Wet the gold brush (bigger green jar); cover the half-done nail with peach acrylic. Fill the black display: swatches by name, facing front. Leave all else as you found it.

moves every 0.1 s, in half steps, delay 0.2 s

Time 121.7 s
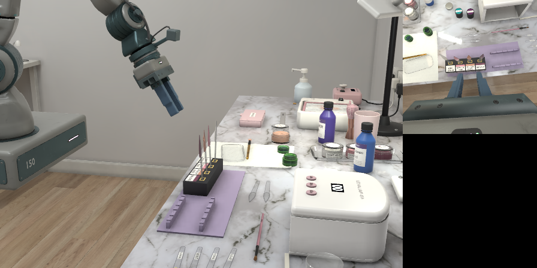C516 R485567517548587487475500403028e402447527

hold
hold
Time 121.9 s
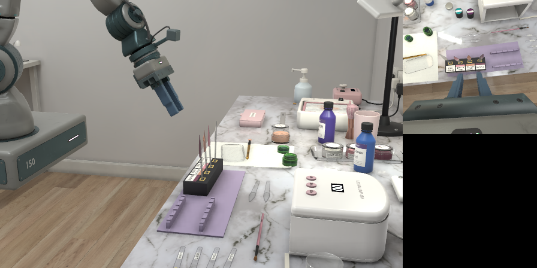C516 R485567517548587487475500403028e402447527

done
